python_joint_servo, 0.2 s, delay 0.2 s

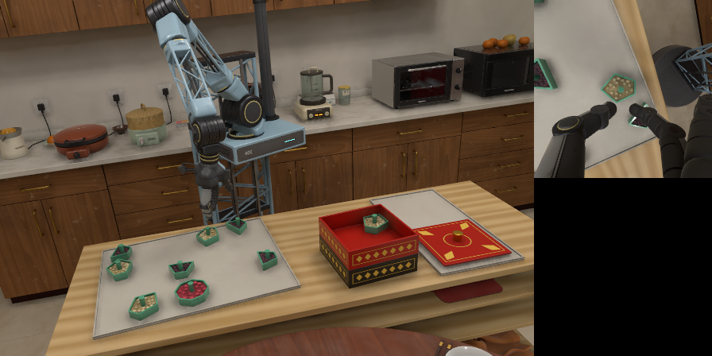R joints 80 33 49 123 -44 49 -137, 424 -357 125, -14 -6 -99, -71 70 6, 20, tips 0 -23 176, 30 122 160, 0 21 178, -30 125 157. Torso joints 483. Base. Camera 1674 -870 782, -79 47 -39, 54 84 -9
arm.servo_j([1.404, 0.576, 0.855, 2.149, -0.771, 0.850, -2.394])
arm.gripper.move(0.020)
arm.move_thumb(0.000, -0.023, 0.176)
arm.move_index(0.030, 0.122, 0.160)
arm.move_middle(0.000, 0.021, 0.178)
arm.move_ring(-0.030, 0.125, 0.157)
torso.move(0.483)
base.move(0.000, 0.000, 0.000)

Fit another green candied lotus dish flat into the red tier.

arm.servo_j([1.382, 0.642, 0.784, 2.166, -0.882, 0.792, -2.336])
arm.move_index(0.030, 0.125, 0.156)
torso.move(0.484)
